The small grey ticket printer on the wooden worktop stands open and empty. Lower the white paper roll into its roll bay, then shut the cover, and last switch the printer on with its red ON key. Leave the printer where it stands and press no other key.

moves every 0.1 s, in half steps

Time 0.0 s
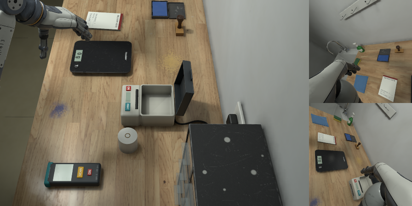C552 R445651415500600500569500572096t515488623i521606624m504606625r487607622l472604602e404650357 L438627520500600500432500427096t515512623i521394624m504394625r487393622l472396602e362607523

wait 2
Ri501500500r500489501l500498501
Ri502500500m501500500r500458494l502476507
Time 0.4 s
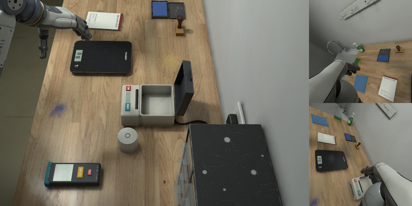C552 R445651415500600500569500572096t515488623i521606624m504606625r487604622l472604603e404650357 L438627520500600500432500427096t515512623i521394624m504394625r487393622l472396602e362607523

Ri502500500m502500500r502437467l506446496
Rm502500500r503450448l507439468
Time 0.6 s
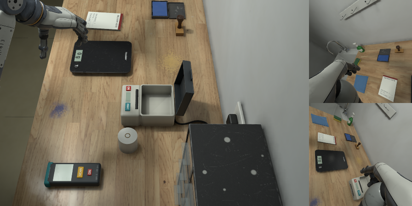C552 R445651415500600500569500572096t515488623i523605624m505606625r488562613l474576609e404650357 L438627520500600500432500427096t515512623i521394624m504394625r487393622l472396602e362607523

Rr502477457l505462455
Rl501489465
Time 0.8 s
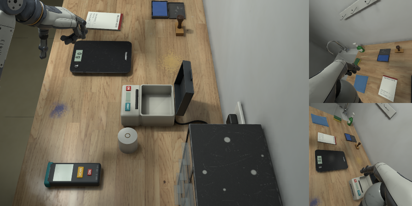C552 R445651415500600500569500572096t515488623i523606624m506606625r490540575l479538577e404650357 L438627520500600500432500427096t515512623i521394624m504394625r487393622l472396602e362607523

Rl500500486
Rt500501500i501499500m500499500r500501495l500501494
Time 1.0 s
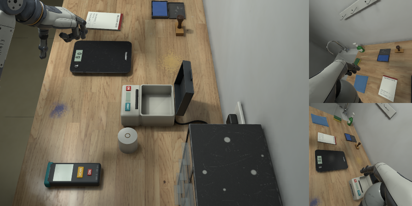C552 R445651415500600500569500572096t515488623i523606624m506606625r490539570l478538563e404650357 L438627520500600500432500427096t515512623i521394624m504394625r487393622l472396602e362607523

R504506493504504501500t500511501i500492501m500489500
R512514484510512501500i500492501
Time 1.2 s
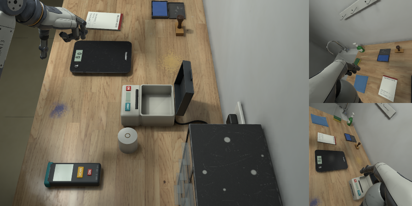C552 R445652415500600501570499571096t515491624i524603625m506603625r490540567l478539561e403651357 L438627520500600500432500427096t515512623i521394624m504394625r487393622l472396602e362607523

R522526469519522503500t500507501i500493501m500495500
R533540454527534506500i500498500m500499500
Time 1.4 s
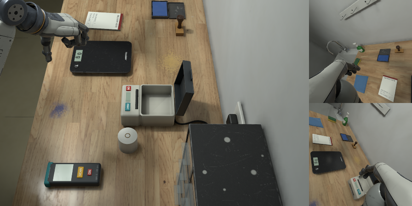C552 R447654412499600508576496565084t515498624i523597625m506597625r490540566l478539560e398655358 L438627520500600500432500427096t515512623i521394624m504394625r487393622l472396602e362607523

R540550444532540507500i500498500m500499500
R541554440534542507500
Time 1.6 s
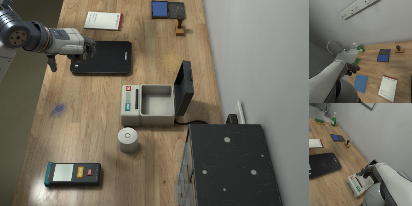C552 R452660406498598520585491553083t515498625i523596625m506597625r490540566l478539560e391661361 L438627520500600500432500427096t515512623i521394624m504394625r487393622l472396602e362607523

R541556437536544505500
R541556437536546505500
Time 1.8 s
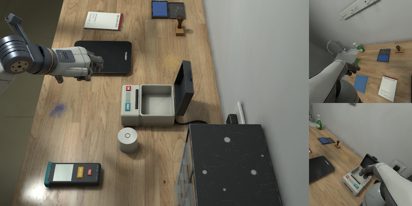C552 R456666400500594533592487537083t515498625i523595625m506596625r490540566l478539560e384666365 L438627520500600500432500427096t515512623i521394624m504394625r487393622l472396602e362607523

R541556437534546507500
R542556438534546507500
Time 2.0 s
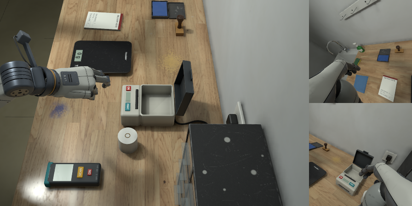C552 R460672394504589545597487518083t515498625i523595625m506596625r490540566l478539560e381670369 L438627520500600500432500427096t515512623i521394624m504394625r487393622l472396602e362607523

R542556438536546505500
R539558438536546505500
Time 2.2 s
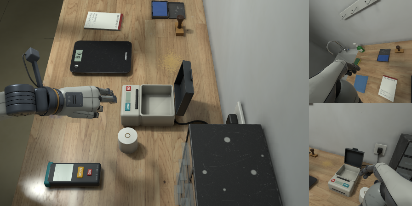C552 R464677389508584553599487504083t515498625i523595625m506596625r490540566l478539560e379673373 L438627520500600500432500427096t515512623i521394624m504394625r487393622l472396602e362607523

R539560438534544507500
R542562438534544507500
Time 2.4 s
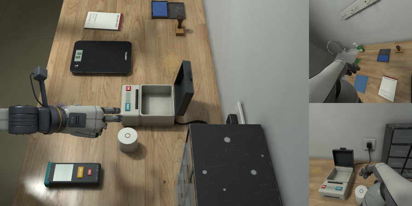C552 R470685382518575564598492482082t515498625i523595625m506596625r490540566l478539560e380676377 L438627520500600500432500427096t515512623i521394624m504394625r487393622l472396602e362607523

R547568448529538504500
R548574462520528505500
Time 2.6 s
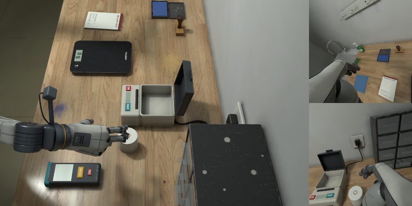C552 R475692376526567569594497467082t515498625i523595625m506596625r490540566l478539560e382678380 L438627520500600500432500427096t515512623i521394624m504394625r487393622l472396602e362607523

R544564478511518502500
R533548490
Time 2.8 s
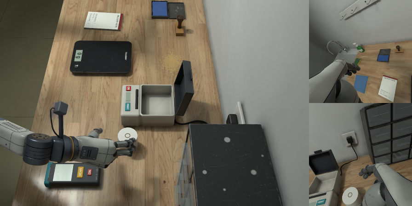C552 R480700374530564571592500461082t515498625i523595625m506596625r490540566l478539560e386679381 L438627520500600500432500427096t515512623i521394624m504394625r487393622l472396602e362607523

R520528496
hold
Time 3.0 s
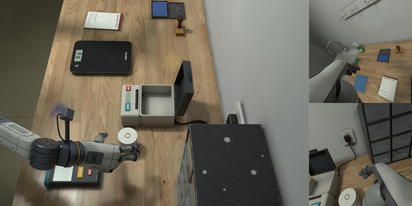C552 R482703373530564571592500460082t515498625i523595625m506596625r490540566l478539560e388679382 L438627520500600500432500427096t515512623i521394624m504394625r487393622l472396602e362607523

hold
hold
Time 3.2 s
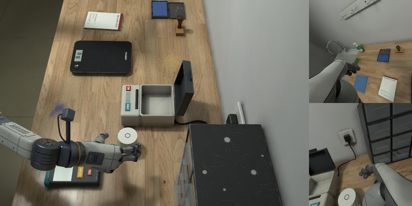C552 R482703373531564570592500460082t515498625i523595625m506596625r490540566l478539560e388679382 L438627520500600500432500427096t515512623i521394624m504394625r487393622l472396602e362607523

R500500500
R501502501t500504500i500495500m500495500
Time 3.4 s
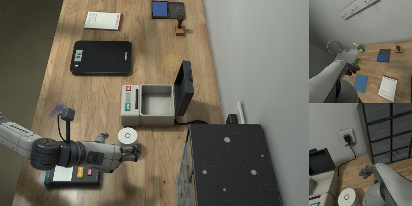C552 R482703373531564570592500460082t515498625i523595625m506596625r490540566l478539560e388679382 L438627520500600500432500427096t515512623i521394624m504394625r487393622l472396602e362607523

R500512508
R500522518t500504500
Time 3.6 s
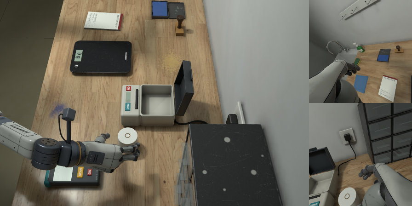C552 R482705375530565570592500460075t515501625i523591625m506591625r490540566l478539560e388679383 L438627520500600500432500427096t515512623i521394624m504394625r487393622l472396602e362607523

R503534527t500503500i500498500m500498500l501500499
R506538532t500515500i500493500m500492499r500500497l501500498
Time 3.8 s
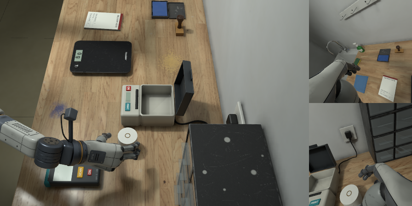C552 R483709378530564570592500460071t515503625i523590625m506590625r490540566l479539560e387680385 L438627520500600500432500427096t515512623i521394624m504394625r487393622l472396602e362607523

R507540531500502500500t500505500i500497500m500497500r500500499l500500499
R508534526t500497500i500502500m500502500r500500501l500500501
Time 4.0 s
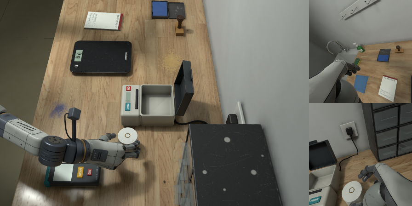C552 R483713381531564570591500460061t515510625i523586625m506587625r490540565l479539559e387681388 L438627520500600500432500427096t515512623i521394624m504394625r487393622l472396602e362607523

R508528521l500500501
R507520517r500500501
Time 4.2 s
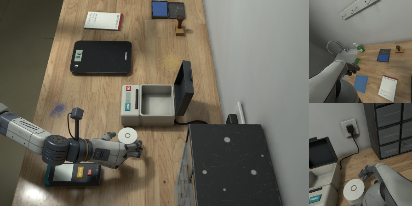C552 R484716383531564570591500460071t515504625i523590626m506590625r490540566l479539560e388682389 L438627520500600500432500427096t515512623i521394624m504394625r487393622l472396602e362607523

R505512510
hold
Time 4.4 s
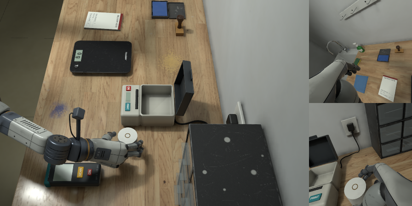C552 R485717384531564570591500460072t515503625i523590625m506590625r490540566l479539560e388682390 L438627520500600500432500427096t515512623i521394624m504394625r487393622l472396602e362607523

hold
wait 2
Rt500503499i500496500m500495500
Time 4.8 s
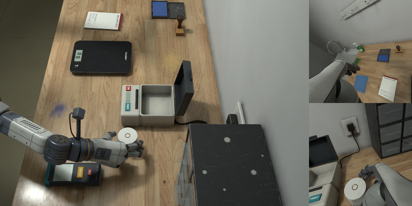C552 R485717384531564570591500460072t515503625i523590625m506590625r490540566l479539560e388682390 L438627520500600500432500427096t515512623i521394624m504394625r487393622l472396602e362607523

hold
Rt500503500i500495500m500495500
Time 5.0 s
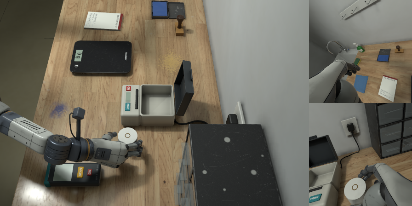C552 R485717384531564570591500460066t515506624i523587625m506587625r490540566l479539560e388682390 L438627520500600500432500427096t515512623i521394624m504394625r487393622l472396602e362607523

Rt500505500i500495500m500495500
Rt500506500i500495500m500495500
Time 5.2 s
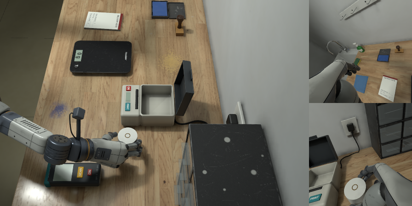C552 R485717384531564570591500460060t515508624i523583625m506583625r490540566l479539560e388682390 L438627520500600500432500427096t515512623i521394624m504394625r487393622l472396602e362607523

Ri500495500m500495500
Rt500505500i500495500m500495500
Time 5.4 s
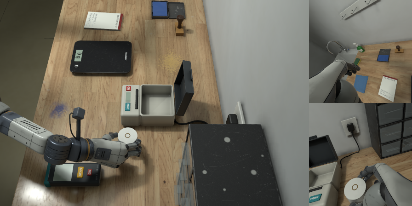C552 R485717384531564570591500460055t515511624i523581626m506580625r490540566l479539560e388682390 L438627520500600500432500427096t515512623i521394624m504394625r487393622l472396602e362607523

Rt499500500i501500500m500495500
Ri500501500m500499500
Rt500510499i500496499m500497499r500500499l500500499
Rt501519498i499491499m500493498r500500497l501500497
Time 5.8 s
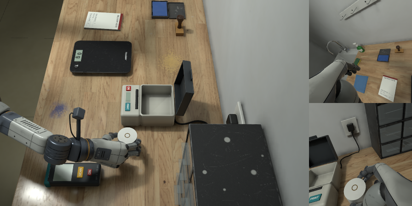C552 R485717384531564570591500460054t515511624i524581625m506579625r490540566l478539559e388682390 L438627520500600500432500427096t515512623i521394624m504394625r487393622l472396602e362607523

Rt502525496i499488498m500490497
R500496500i499489499m500490498r500500497l501501497
